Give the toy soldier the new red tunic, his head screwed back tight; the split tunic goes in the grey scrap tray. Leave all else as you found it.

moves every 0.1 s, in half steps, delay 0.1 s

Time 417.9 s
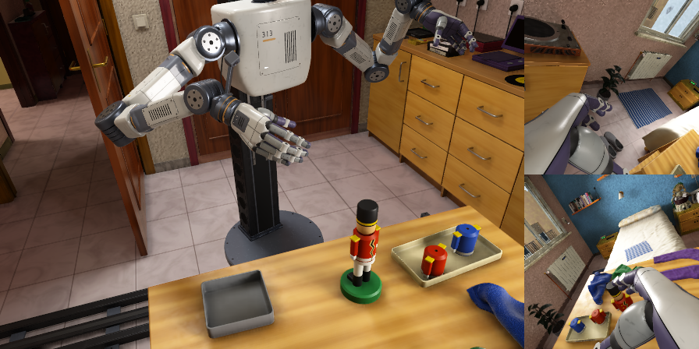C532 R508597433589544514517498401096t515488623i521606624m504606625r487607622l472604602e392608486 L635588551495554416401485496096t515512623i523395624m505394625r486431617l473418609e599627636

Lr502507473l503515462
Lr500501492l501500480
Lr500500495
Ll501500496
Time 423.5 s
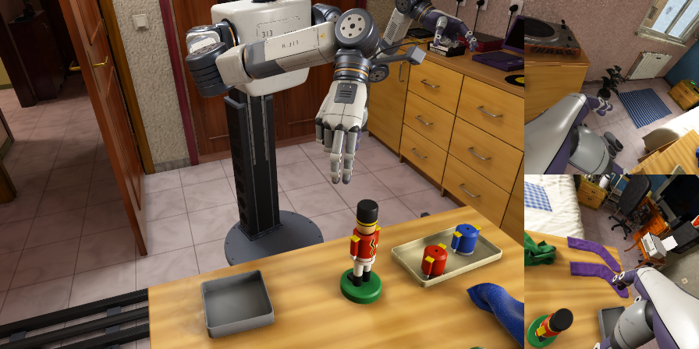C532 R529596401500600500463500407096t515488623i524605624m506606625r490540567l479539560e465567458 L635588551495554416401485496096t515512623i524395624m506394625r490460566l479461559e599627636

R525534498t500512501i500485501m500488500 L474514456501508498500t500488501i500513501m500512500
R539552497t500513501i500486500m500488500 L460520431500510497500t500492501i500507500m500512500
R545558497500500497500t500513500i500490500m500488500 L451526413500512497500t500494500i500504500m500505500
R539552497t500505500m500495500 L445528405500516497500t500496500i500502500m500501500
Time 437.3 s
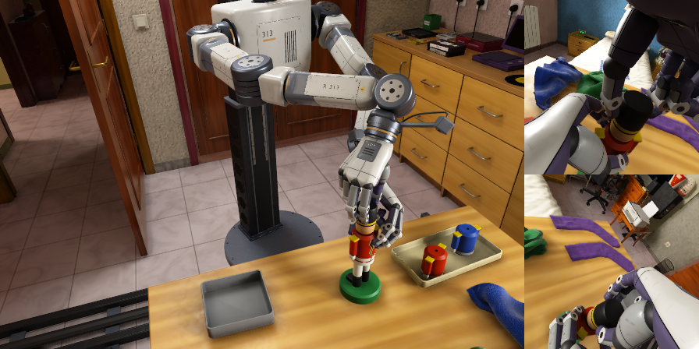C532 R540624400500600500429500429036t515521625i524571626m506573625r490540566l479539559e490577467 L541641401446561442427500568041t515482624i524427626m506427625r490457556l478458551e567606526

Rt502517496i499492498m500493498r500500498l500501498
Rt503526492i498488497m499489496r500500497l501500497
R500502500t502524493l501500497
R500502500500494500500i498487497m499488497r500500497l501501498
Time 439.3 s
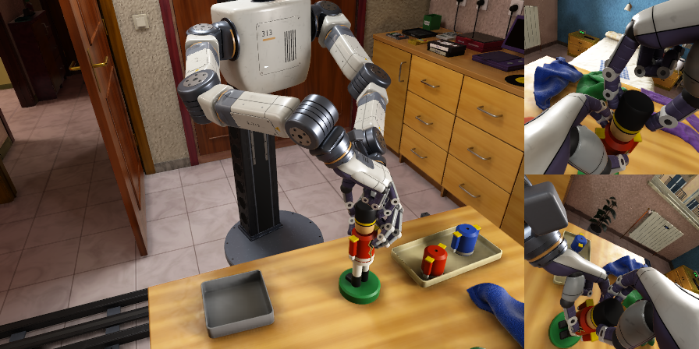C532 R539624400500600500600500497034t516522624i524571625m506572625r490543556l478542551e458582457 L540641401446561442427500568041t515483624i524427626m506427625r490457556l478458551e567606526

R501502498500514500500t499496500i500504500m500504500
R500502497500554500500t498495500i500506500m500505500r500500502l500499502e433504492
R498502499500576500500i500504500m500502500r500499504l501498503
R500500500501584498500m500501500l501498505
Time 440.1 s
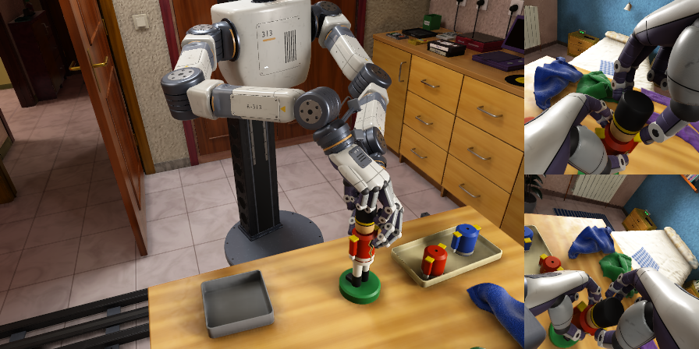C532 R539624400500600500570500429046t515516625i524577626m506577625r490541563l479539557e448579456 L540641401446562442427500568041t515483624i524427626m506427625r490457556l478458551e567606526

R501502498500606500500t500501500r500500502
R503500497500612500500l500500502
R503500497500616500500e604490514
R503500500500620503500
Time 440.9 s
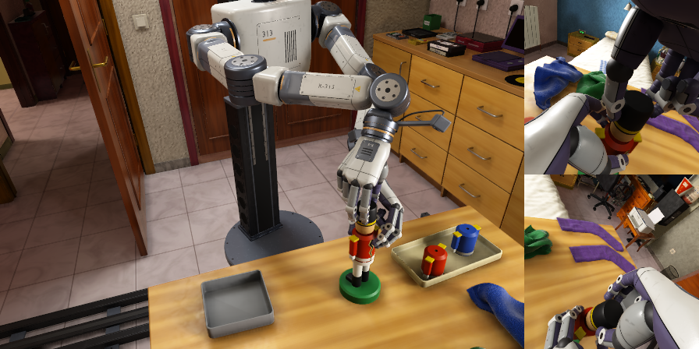C532 R539624400500600500432500426037t514520625i524571626m506572625r490540566l479539559e487576466 L541641401446561442427500568041t515483624i524427626m506427625r490457556l478458551e567606526

R497502500500466500500t501509498i499496499m500497499r500500498l500500499e447496473
R496502499500424500500t502518496i499492498m500493498r500500497l500500497 Lt499471492m500513496
R496502499502400501500t501522494i499489497m499491497
R498502499502388501500r500500497l501501497
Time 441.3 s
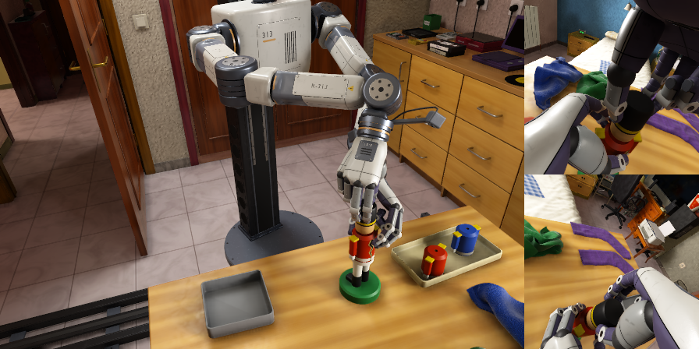C532 R539624400499600500469499405033t516522624i524570625m506571625r490540564l479539557e471576459 L540641401446562442427500568041t515483624i524427626m506427625r490457556l478458551e567607526

R500502500501382498500t500522494i499488497m500491497r500500497e382506477
R498502499501382498500t499521495l501501498
R497502497501386498500t499520495i499489498r500500497l500500498e420504494
R498502499501394498500t498519495i498490498m500492498l500500498
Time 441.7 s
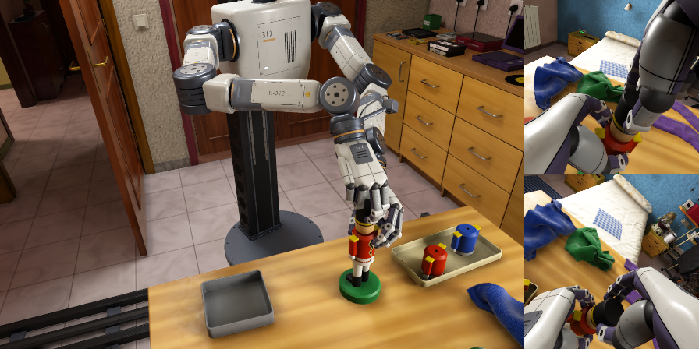C532 R539624400499600500547500412033t516523624i524570625m506570624r490540561l479540554e452577456 L540641401446562442427500568041t515483624i524427626m506427625r490457556l478458551e567606526

R498502499500404500500t498517496i498491498m500493498r500501497l500500498
R500502497500410500500t498515496i499492498m500494498r500501497l500501498
R498502496501410498500t498513497
R498502496501410498500i499493499m500495499r500501498l500501499
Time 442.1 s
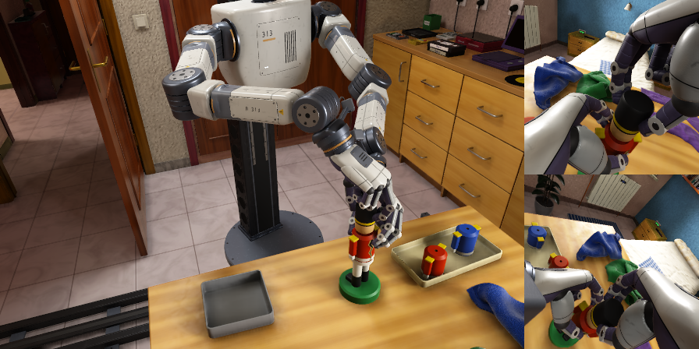C532 R539624400499600499587501451033t515522624i524570625m506571625r490541557l478541552e449579456 L540641401446561442427500568041t515482624i524427626m506427625r490457556l478458551e567606526

R500502497501416498500t499507499i499496500m500497500r500501500
R500502497501426498500t500501500i500499500m500499500r500500501l500499501
R500502497500456500500t500498500i500502500m500502500l500499501
R500502497500504500500t499496500i500504500m500504500e493496499
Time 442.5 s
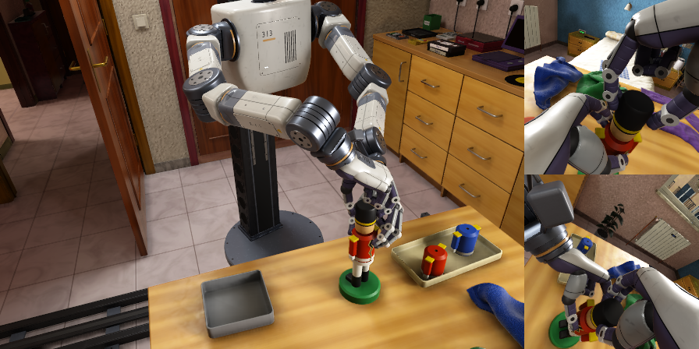C532 R539623400500600500600500504035t516521624i524571626m507571625r490542557l478541552e461581457 L540641401446561442427500568041t515482624i524427626m506427625r490457556l478458551e567606526

R498502499500546500500t499496500i500505500m500505500e438500492
R497502500500572500500m500503500
R502502501500582500500r500499501l501500501
R504500501500588497500r500499504l500500503
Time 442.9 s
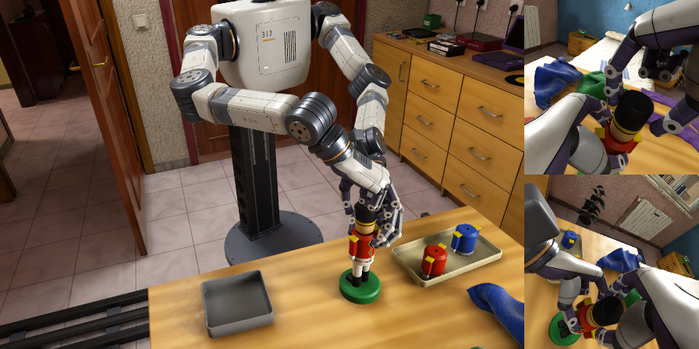C532 R538624400499600499596501470044t515517624i524576626m507576625r490541558l478541552e454581456 L540641401446562442427500568041t515482624i524427626m506427625r490457556l478458551e567606526

R503500500500588497500m500501500l500499503
R501500498501590498500i499501500
R501500498500596500500r500500502l500500502
R503500500500602500500r500500502l501500502
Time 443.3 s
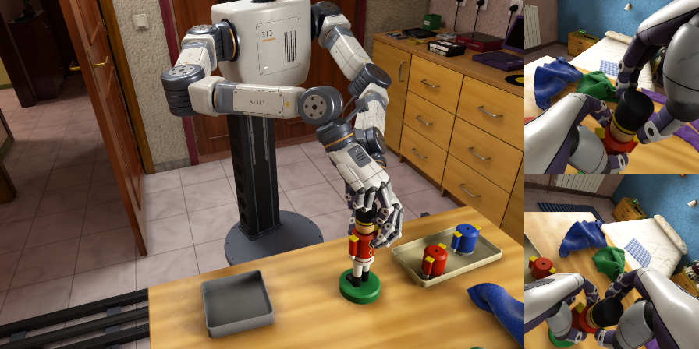C532 R539624400500600500560500420045t515517624i524577626m507577625r490540562l478540555e449577456 L540641401446562442427500568041t515482624i524427626m506427625r490457556l478458551e567606526

R503500500500610500500r500500502 Lt501471492
R503500497500618500500r500500502l500500502
R503500497500620500500r500500502l500500502e617492524
R501502498502618501500t500504500i500495500m500497500r500500502l500499502
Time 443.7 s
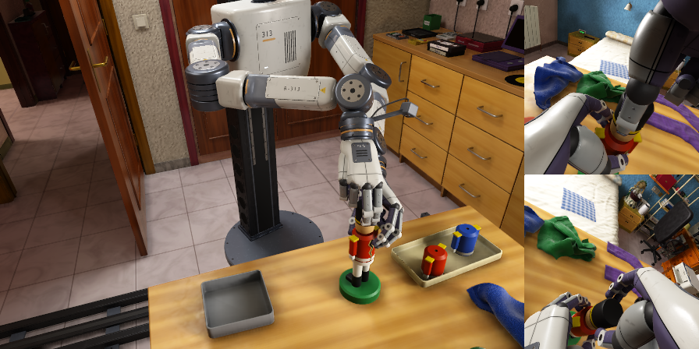C532 R539624400500600500477500403045t515517624i523577626m507577625r490540565l478540558e468575458 L540641401446562442427500568041t515482624i524427626m506427625r490457556l478458551e567606526

R500502500502602501500t500505500i500494500m500495500
R500504503502578501500t500501500i500494500
R499502502502546501500t500501500i500499500m500498500
R499502502502520501500t501506499i500498499
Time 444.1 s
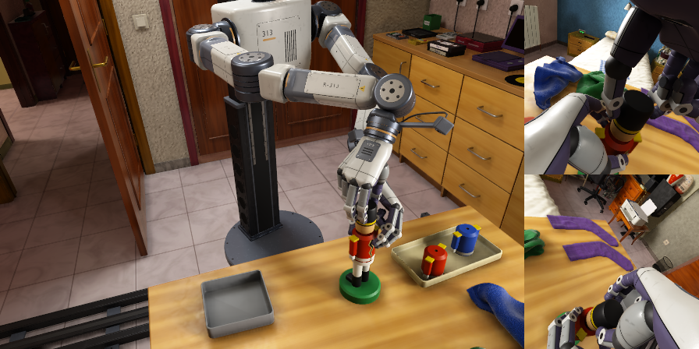C532 R539624400500600500428500430038t514519625i523571626m507572625r490540566l478539560e489575467 L540641401446561442427500568041t515482624i524427626m507427625r490457556l478458551e567606526

Rt502515497i500493498m500495498r500500498l501501498
Rt502523494i499488497m499491497r500500497
Rt502523494i499488497m499491497l501501497
R501500498500492500500i498488497r500500497
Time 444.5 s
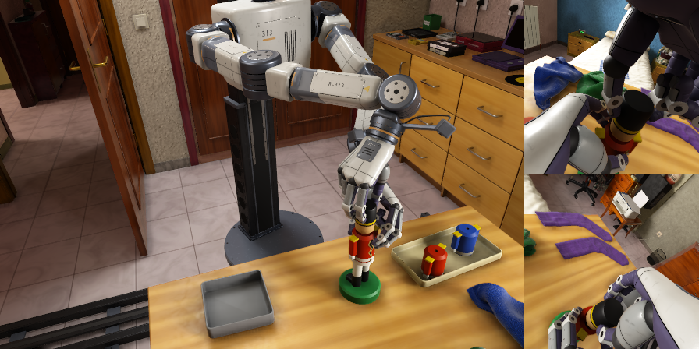C532 R539624400500600500427500432033t515522624i524570625m506570624r490540564l479540558e491575468 L540641401446561442427500568041t515482624i524427626m507427625r490457556l478458551e567606526

R500500500500470500500r500500497l500500498
R498500499500442500500l500500498e412496455
R498500499500414500500r500500497l500500498
R498500499500394500500
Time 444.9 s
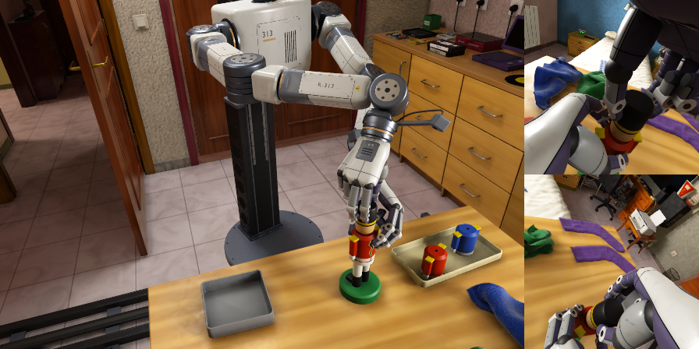C532 R539624400499600500448499414033t515522624i523570625m506570624r491540561l479540555e482575463 L540641401446561442427500568041t515482624i524427626m507427625r490457556l478458551e567606526

R498500499501386498500t501520495r500501497l500501498
R498500499501382498500e391506479
R500502500500382500500t500520495m501493498l500501498
R500502500500386500500t500519495r499501499l500501498e430500495
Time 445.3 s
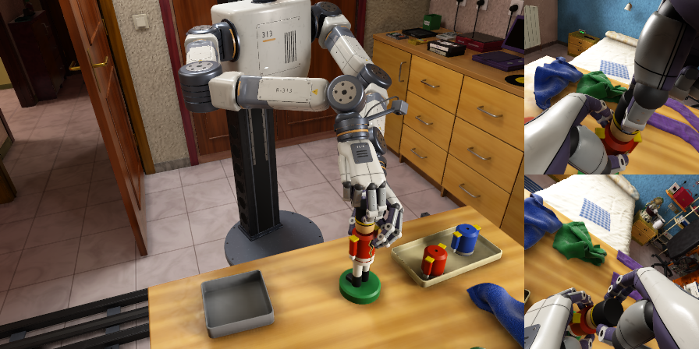C532 R539624400499600500525500403033t516522624i523570625m506570624r491541558l479541553e458576457 L540641401446562442427500568041t515483624i524427626m507427625r490457556l478458551e567607526

R500500500501398498500r499501499
R500500497501406498500i499489498
R500502497501410498500t500518496m500493498r500501499
R500502497501410498500
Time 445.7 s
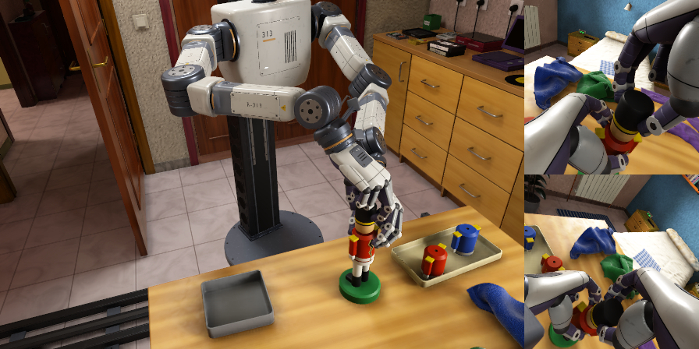C532 R539624400499600500586501449033t515523624i524570625m506570624r490542556l478542551e449579456 L540641401446562442427500568041t515483624i524427626m507427625r490457556l478458551e567607526

R498502499501412498500t500515497i499490498m500494499
R501502498501418498500t500507499i499495499m500497499
R501502498500432500500t500499500i500501500m500500499
R500502500500470500500t500497500i500503500m500502500
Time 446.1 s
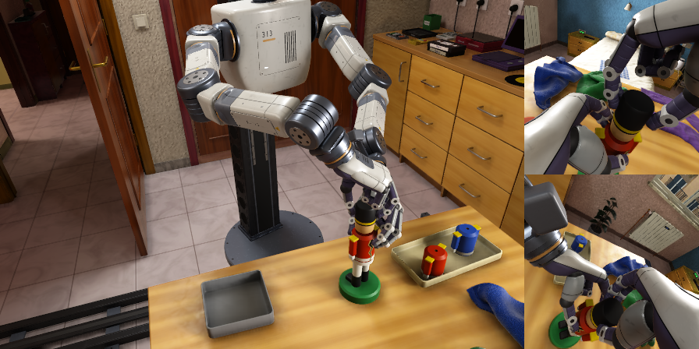C532 R539623400500600500600500497034t515522624i524571626m506571625r490542556l478542551e458581457 L540641401446562442427500568041t515483624i524427626m507427625r490457556l478458551e567606526

R500502500500518500500t500496500i500504500m500504500e471500496
R498502499500558500500t500496500i500504500m500504500
R498500499500578500500i500504500r500499501l500500501
R501500498498586499500i500502500r500499504l500498504e441480494
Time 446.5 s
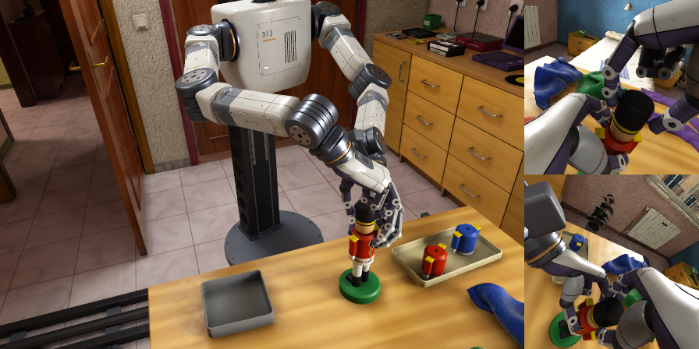C532 R538624400499600500596501473043t515517624i524576626m506575624r490542556l478542551e453580456 L540641401446562442427500568041t515483624i524427626m507427625r490457556l478458551e567606526

R503500500498586499500m500501501l500499503
R503500500500584500500m500501501r500499507l501498505e486492501
R503500500501586498500l500500503
R501502498501596498500r500499505l500500503
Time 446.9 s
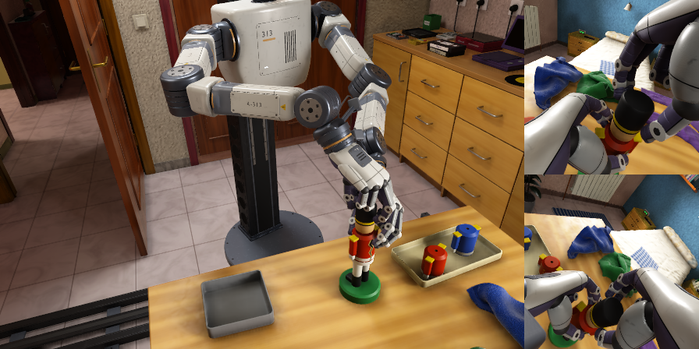C532 R539624401499600500564500424045t515517624i524577626m506577625r490540563l478540556e449578456 L540641401446562442427500568041t515483624i524427626m507427625r490457556l478458551e567606526

R501500498500606500500r500500502l500500502
R503502500500612500500r500500502
R503500497500618500500r500500501
R503500497502618501500l501500501
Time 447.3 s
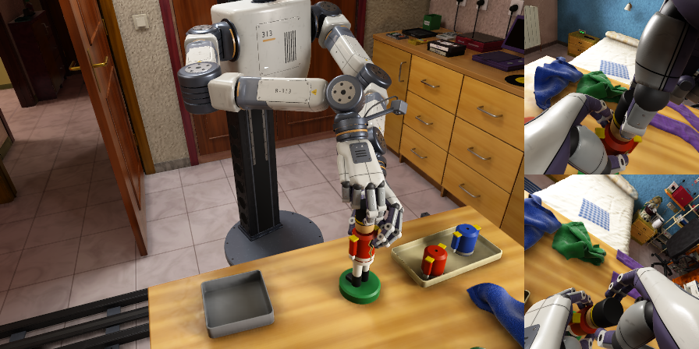C532 R539624400500600500504500400045t515517624i524577626m506577625r490540566l478540558e458577457 L540641401446562442427500568041t515483624i524427626m507427625r490457556l478458551e567606526

R501500498500616503500t500505500i500494500m500495500l501499501
R502502501500596503500
R500502503502570501500t500505500i500494500m500495500
R499502502502518501500t500502500i499499500m500500499
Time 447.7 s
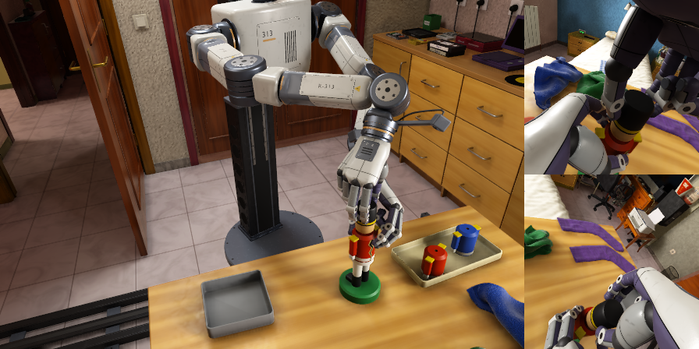C532 R539623400500600500432500426036t515520624i524571626m506572625r490540566l479539559e487576465 L541641401446561442427500568041t515483624i524427626m507427625r490457556l478458551e567606526

R498502499502466501500t501509499i499497499m500497499r500500498l500501498e450494478
R497502497500424500500t502517496i499492498m500493497r500500497l500500497
R496502499500400500500t502521494i499490497m499491497r500500497
R497502500500388500500t501520495r500500497l501500498
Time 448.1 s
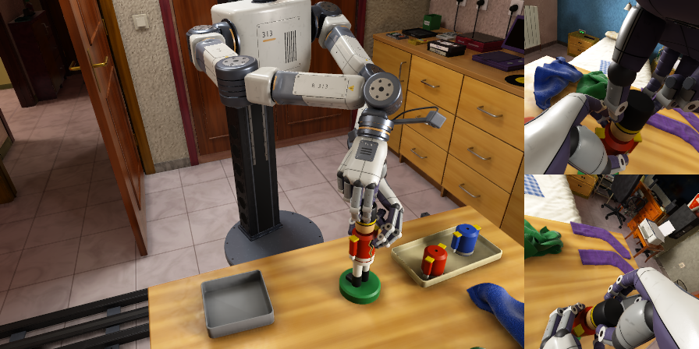C532 R539624400499600500459499409033t516522624i524570625m506571624r490540564l479539557e478576461 L540641401446562442427500568041t515482624i524427626m507427625r490457556l478458551e567606526

R500502500503382500500t500522494i499488497m500490497r500500497l501501498
R498500499503384500500r500500497l501501498e405506487
R498502499501386498500t499521494r500500497l500500498e420502494
R498500499500392497500r500500497l500500498
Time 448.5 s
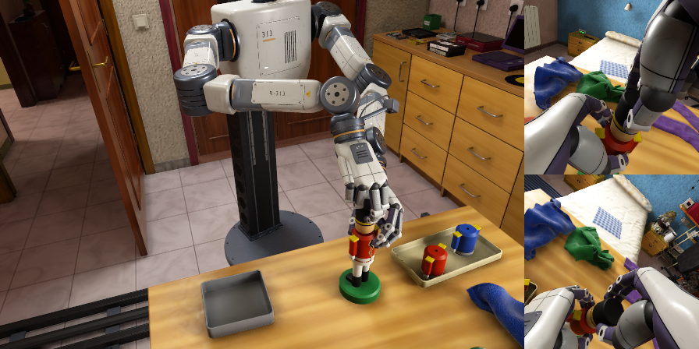C532 R539624400499600500547501412032t516523624i524570625m507570624r490540560l479540554e452577456 L540641401446562442427500568041t515483624i524427626m507427625r490457556l478458551e567606526

R500500500500402497500t499520495i498489498m499490498l500500498
R500502497501408498500
R500502497501412498500t499518496i499490498m500491498r500501498l500501499
R500502497500412500500t499516496i499491498m500492498l500501499
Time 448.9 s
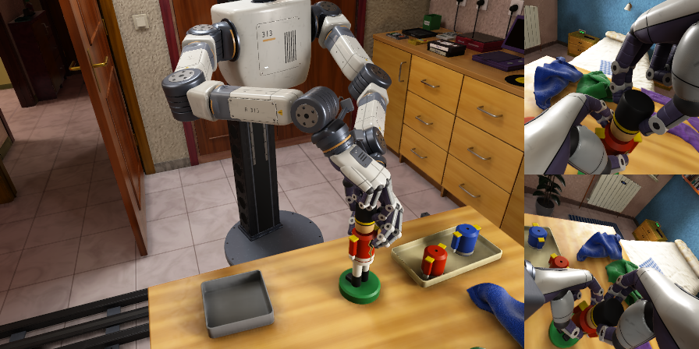C532 R539623400499600500591500459032t515523624i524570625m506570625r491540558l479540552e450581456 L540641401446561442427500568041t515483624i524427626m507427625r490457556l478458551e567606526

R500502497500416500500t499509498i499496499m500496499r500500499
R500502497501424498500t500501500i499500500m500499500r500499501l500499501
R501502498501454498500t500498500i500502500m500502500l500499501
R500502500500504500500t499496500i500504500m500504500e493494496
